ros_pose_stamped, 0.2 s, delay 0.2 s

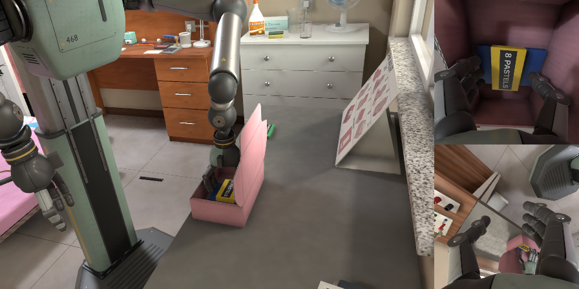R 366 -352 963, 13 9 -99, -86 51 -7, 58, tips 0 -39 145, 23 37 147, 0 37 147, -23 37 146. L 508 72 802, 0 0 -100, 97 26 0, 79, tips 0 49 145, 23 -52 146, 0 -48 147, -23 -49 146. Base. Camera 1021 -618 1439, -54 68 -49, 82 57 -10
right_pose: {position: {x: 0.3656, y: -0.3523, z: 0.9634}, orientation: {x: -0.496, y: 0.865, z: 0.007, w: 0.081}}
right_gripper: {position: 0.0583}
right_thumb: {thumb_x: 0.0000, thumb_y: -0.0392, thumb_z: 0.1451}
right_index: {index_x: 0.0230, index_y: 0.0368, index_z: 0.1467}
right_middle: {middle_x: 0.0000, middle_y: 0.0368, middle_z: 0.1465}
right_ring: {ring_x: -0.0230, ring_y: 0.0366, ring_z: 0.1465}
left_pose: {position: {x: 0.5079, y: 0.0724, z: 0.8021}, orientation: {x: -0.609, y: -0.793, z: 0.000, w: 0.002}}
left_gripper: {position: 0.0795}
left_thumb: {thumb_x: 0.0000, thumb_y: 0.0492, thumb_z: 0.1448}
left_index: {index_x: 0.0230, index_y: -0.0523, index_z: 0.1459}
left_middle: {middle_x: 0.0000, middle_y: -0.0480, middle_z: 0.1467}
left_ring: {ring_x: -0.0230, ring_y: -0.0485, ring_z: 0.1464}
base: {forward: 0.0000, left: 0.0000, turn_left: 0.000}

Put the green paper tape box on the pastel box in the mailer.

right_pose: {position: {x: 0.3654, y: -0.3522, z: 0.9635}, orientation: {x: -0.496, y: 0.865, z: 0.006, w: 0.081}}
right_gripper: {position: 0.0587}
right_thumb: {thumb_x: 0.0000, thumb_y: -0.0396, thumb_z: 0.1451}
right_index: {index_x: 0.0230, index_y: 0.0366, index_z: 0.1474}
right_middle: {middle_x: 0.0000, middle_y: 0.0371, middle_z: 0.1469}
right_ring: {ring_x: -0.0230, ring_y: 0.0369, ring_z: 0.1470}
left_pose: {position: {x: 0.5045, y: 0.0719, z: 0.8716}, orientation: {x: -0.609, y: -0.793, z: 0.000, w: 0.002}}
left_gripper: {position: 0.0798}
left_thumb: {thumb_x: 0.0000, thumb_y: 0.0514, thumb_z: 0.1449}
left_index: {index_x: 0.0230, index_y: -0.0506, index_z: 0.1465}
left_middle: {middle_x: 0.0000, middle_y: -0.0459, middle_z: 0.1467}
left_ring: {ring_x: -0.0230, ring_y: -0.0476, ring_z: 0.1464}
base: {forward: -0.0001, left: 0.0001, turn_left: 0.000}
